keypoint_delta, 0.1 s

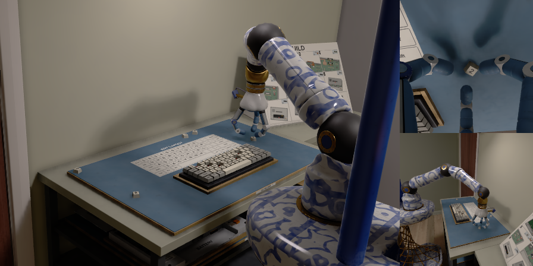R 205 603 1592, 0 100 0, 99 0 16, 37, tips 0 -26 132, 23 13 133, -23 13 133. Base. Camera 635, 2 36 93, 100 -6 0

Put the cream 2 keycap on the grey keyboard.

R500502500501501502501500502t500500501i499500500m500500500 B500500500
